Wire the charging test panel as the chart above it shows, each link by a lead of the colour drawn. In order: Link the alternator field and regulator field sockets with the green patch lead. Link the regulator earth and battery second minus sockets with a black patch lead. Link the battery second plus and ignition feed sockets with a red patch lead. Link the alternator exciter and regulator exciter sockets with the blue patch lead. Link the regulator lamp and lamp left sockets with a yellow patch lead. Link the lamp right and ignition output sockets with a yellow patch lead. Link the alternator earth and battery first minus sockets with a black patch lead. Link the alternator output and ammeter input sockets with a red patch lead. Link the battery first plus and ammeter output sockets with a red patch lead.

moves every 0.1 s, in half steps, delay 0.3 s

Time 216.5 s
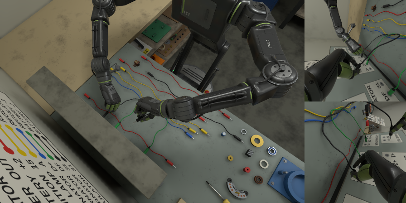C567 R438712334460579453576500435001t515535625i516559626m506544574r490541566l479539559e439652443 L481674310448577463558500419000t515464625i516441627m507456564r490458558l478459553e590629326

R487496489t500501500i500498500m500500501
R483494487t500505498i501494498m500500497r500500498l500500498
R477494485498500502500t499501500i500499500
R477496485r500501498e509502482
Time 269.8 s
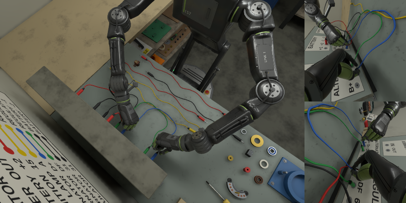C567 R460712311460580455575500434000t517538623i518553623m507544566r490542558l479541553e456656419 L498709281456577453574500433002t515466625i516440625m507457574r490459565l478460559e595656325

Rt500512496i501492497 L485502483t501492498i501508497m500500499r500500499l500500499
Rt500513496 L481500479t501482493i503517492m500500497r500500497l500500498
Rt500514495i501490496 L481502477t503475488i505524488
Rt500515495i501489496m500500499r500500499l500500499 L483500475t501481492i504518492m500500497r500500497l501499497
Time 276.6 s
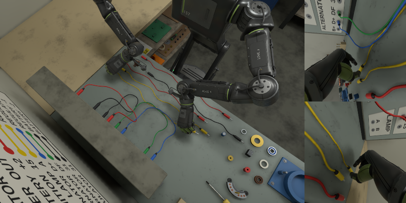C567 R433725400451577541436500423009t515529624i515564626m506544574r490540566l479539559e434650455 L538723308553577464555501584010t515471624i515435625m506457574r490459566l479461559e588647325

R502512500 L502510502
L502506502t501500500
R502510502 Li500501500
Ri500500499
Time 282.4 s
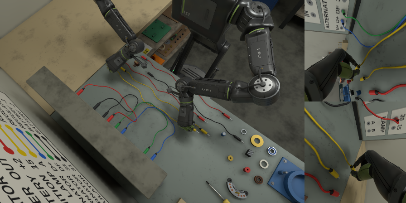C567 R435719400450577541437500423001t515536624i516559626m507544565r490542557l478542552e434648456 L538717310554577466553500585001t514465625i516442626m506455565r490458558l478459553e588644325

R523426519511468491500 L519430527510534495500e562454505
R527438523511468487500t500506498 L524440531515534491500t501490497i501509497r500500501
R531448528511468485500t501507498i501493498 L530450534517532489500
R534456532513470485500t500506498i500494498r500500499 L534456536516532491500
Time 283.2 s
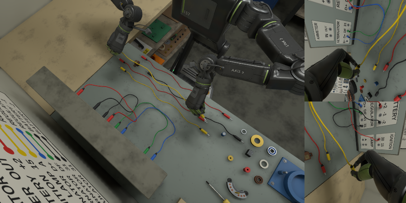C567 R444691407447581527476516404000t515537624i516560626m507544565r490542558l479541553e433632478 L545690321543579456584483552001t515464625i516442626m506455565r490458559l479459553e611629327

R517472511503468484500t501512496i502487496l500500499 L500472530514534501500t501490497i501510497
R510474501499468488500t501513495i502487495 L485474525512534505500t501488497i502511497m500500499r500499499l500500499
R501478488492466492500 L469478518510534507500t500491498i501509498
R491480478488466495500t501511496i502488496 L453482512505534510500i502510497
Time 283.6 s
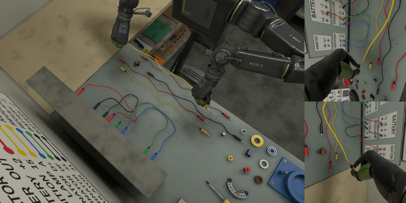C567 R451684412453586519502523403000t515537624i516559626m507545563r490543557l478542552e435629490 L548684329534584457593475526001t515465625i516442626m506455565r490458558l479459553e624628332

R483484471486468499500t502513496i502487496 L442486507499534514500t501490496i502512496e488494495
R478488465484468501500 L434488505497534518500t501488496i502513496l500499500e482496493
R474492459484468503500 L426492502493534518500t501486495i502513495m500500499r500500499e471498488
R470494454482470507500i502487495 L420498500491534518500t501484495i502514495l500499499
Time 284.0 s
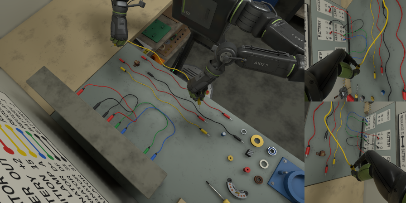C567 R450680407454589502528516405000t514537624i516559625m507545563r490542556l478542551e436632498 L539680332517587455598481499001t515465625i516442626m506455564r490457557l478459552e627628333

R467500450482470509500 L412502497491534518500t502483494i503516494
R465502446484468509500 L406504497491532518500
R465508442486468507500e491498476 L400510497491532516500t502484495
R465514442488470507500e490498467 L398514499491532512500
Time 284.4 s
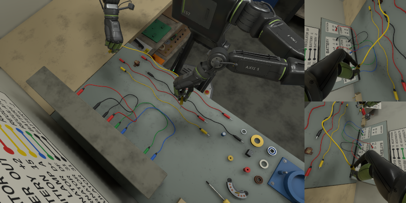C567 R444678397454586480549506413000t515537624i516559625m507545563r490542556l478542551e437634500 L521678331493585448596492475000t515464625i516443626m507455563r490457556l478458551e620627330

R467520444490472507500 L398520501493530510500
R471526446492472504500 L400526505496528508500e412508493
R473532447496478502500 L401532509498524506500e408510499
R477538449498484502500 L401536513498518504500e402516505
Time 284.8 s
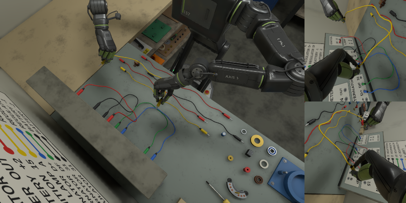C567 R436681383456581461567501426000t515537624i516559625m507545563r490542556l478542551e435634494 L497681330473580447588499453000t515464625i517443626m507455563r490457556l478458551e605629326

R481548451498490502500t501511496i502489496 L405544515e399526511
R481554451t501512496i502488496 L407550515
R479560451t501511496i502489496 L409556511
R477562449t502512496i502488496 L416560504500500500500
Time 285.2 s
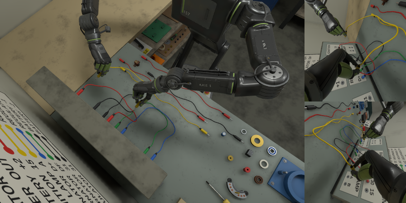C567 R430690371462579453578499437000t515537624i516559625m507545563r490542556l478542551e432639482 L474688331462578450580500440000t515464625i517443626m507455563r490457556l478458551e585631326

R471556448t502513496i502487496 L431558486
R469548450 L445550471
R474532461i502486495 L464534468500500502500
R481518473 L479522473
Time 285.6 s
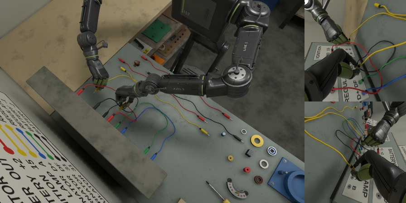C567 R424704359462579452578499438000t514537624i516559625m507545563r490542556l478542551e432647470 L454701332462578450579499439000t515464625i517443626m507455563r490457556l478458551e564639331

R489508485t502511496i502488496 L493512484t502486496i502515495
R496504494t501507498i501492498 L498504494t501487496i501513495
R500498498t501506498i501493498m499499501 L500500498t501491497i501509497
Rr500500501l501500501 Lm500500501r500500501l501501501
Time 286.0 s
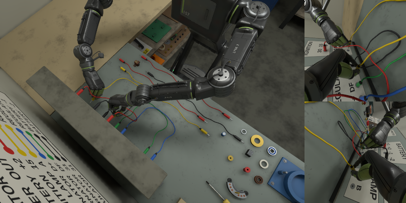C567 R418711351462579452578500438000t514537624i516559625m507545563r490542556l478542551e434654459 L447708325462578450579500439000t515464625i517443626m507455563r490457556l478458551e555647335

Rm500499502
Rr500500501 Lm500500502l501501502
hold
hold
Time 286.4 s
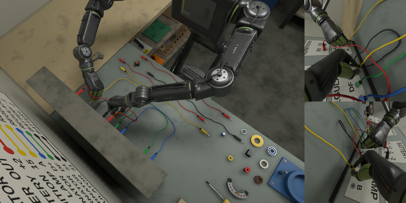C567 R417711351462579452578500438000t514536624i516559626m506544564r490542557l478541552e434655458 L446708324462578450579500439001t515465625i516442626m507455564r490457557l478459551e554648336

L506498502
R504496500
L506496500r500501501
R504498500
hold
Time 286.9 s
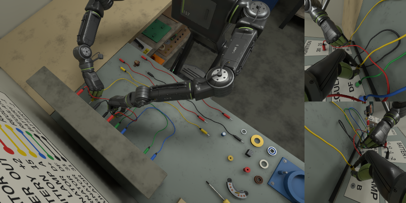C567 R417711351462579452578500437000t514536624i516559626m507544565r490542557l479542552e434655458 L446708325462578450579500439001t515465625i517442626m507455565r490457557l479459553e555648336

hold
R502496496502504498500 L500498496500502502500
R498496492504506496500e503490478 L497498490498502502500
R497496490 L495498490498502502500
R497496490 L496498494
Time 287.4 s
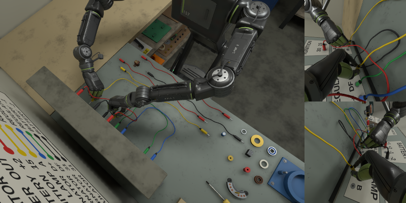C567 R417711351462579452578500437000t514536624i516559626m507544565r490542557l479542552e434655458 L446708324462578450579500439001t515465625i517442626m507455565r490458558l479459553e555648335

R496496494 L498498496
R498496496 L498496496
R500496496t501508498i501492498 L500496498
Rt501510497i501490497m500501499 L502498498
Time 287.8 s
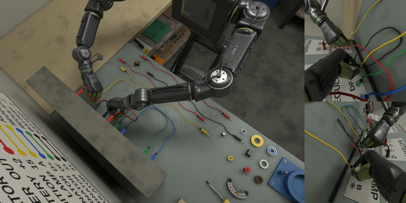C567 R416711349462580454576500435000t514536624i516559626m507544565r490542557l479542552e435654455 L445708322460577450579500438001t515465625i517442626m507455565r490458558l479459553e554650336

R502496498t502511497i502489496r500500499l500500499
Rt501512496i502487495m500501499
Rt502514495m500500499
Ri503486495r499501499
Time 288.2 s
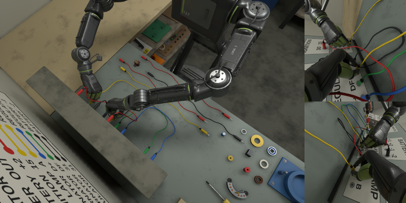C567 R415711348461580454576500435000t514536624i516559626m507544565r490542557l479542552e435654454 L444708321460577450579500438001t515465625i517442626m507455565r490458558l479459553e553651337

Ri502486495
hold
Rt502517494i503483494 Lt501489497i501511496
R502496496502500498500t502518493i503482493 L500498500498500502500m500500499r500499499l500500499
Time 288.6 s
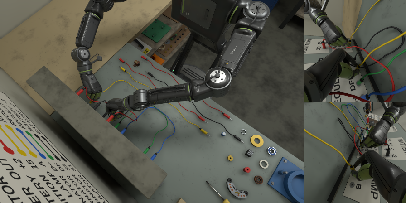C567 R415711348461580454576500435000t515537624i516559625m507545563r490543556l478542551e435654454 L444708321460577450579500438001t515465625i517442626m507455565r490458558l479459553e553651337

R500496494 L498498498l500499499
R496498494502500498500 L498498496
R494498492 L498498492t501488496i502512496m500500499r499500499
R494498492502500498500 L497498490t501486496i502513496l500500499
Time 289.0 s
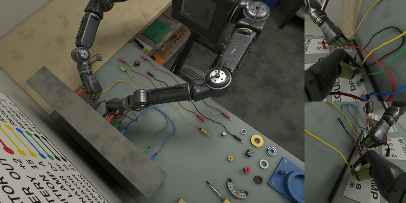C567 R415711348461580454576500435000t515537624i516558626m507545563r489543556l478542551e435654453 L444708321460576449579500438001t515465625i516443626m507455565r490458558l479459553e553651337

R492498492 L497498490t501484495i503515495m500500499r500499499
L497500490500498502500t501482494i503517494
R492498492 Lt501481493i503519492m500500499
Lt501479492i502521491
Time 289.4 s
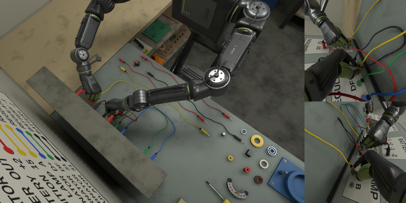C567 R415711347462580454577499436000t516537624i516558625m507545563r489543556l478542551e436655451 L443708321460576449578500438001t516465625i516443626m507455564r490458557l478458552e552653337

L500498496
hold
L500498498
hold
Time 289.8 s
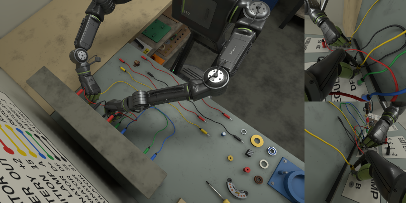C567 R414711346462580454577499436000t516537624i516558625m507545563r489543556l478542551e437656450 L443708319460576449579500439000t517464625i520443626m507455563r490457556l478459551e552653338

Rt500518494
hold
hold
R498496498504496498500t500511496i502489496 L500498500504498496500t500481493i496519492
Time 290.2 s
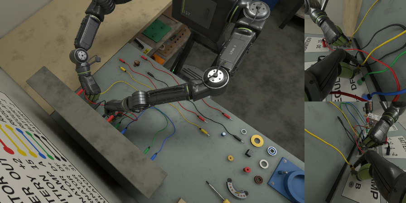C567 R414711346462580454577499436000t516537624i516558625m507545563r489543556l478542551e437656450 L442708319460576449579500439000t517464625i523444626m507455563r490457556l478459551e551653338

R500494502506492496500t500502499i500498499 L502496502506496494500t499488496i495511495m500501504r500501502l501501502
R504496506t500498500i500502500 L506496504504498496500t498498499i495501498m500501509r500502506l501502505e494486502
R511498513t501497500i500502500 L512500509t499503500i498496499m500499508e502486496
R523498525t501498500 L521502521t500503500m500500507l500501503e511484491
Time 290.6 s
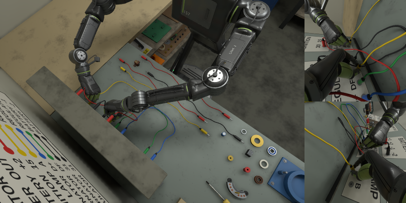C567 R414711346464581454578500438000t515537624i516559625m507545563r489543556l478542551e437656450 L442708319462578450580500440000t516464625i519443626m507455563r490457556l478459551e551653338

R530498534t500501500i500497500m499499511r501497510l501498508 L530504532t501496499i500503499r500501505l500500504e515482487
R523496523t501513496i502488496m499499510r501497509l501498507 L521498521t501488497i501511497m500501501r500501503l500500502e510490493
R510500509t502524491i504478491m500500505r500499504l501499503 Lt502482494i503517494m500500497r500500499l501499499e500504500
R500498498t499500501i500500501m500500503r500500503l500500502 L500498498t500500501i500499501m500500501r500500501l500500501
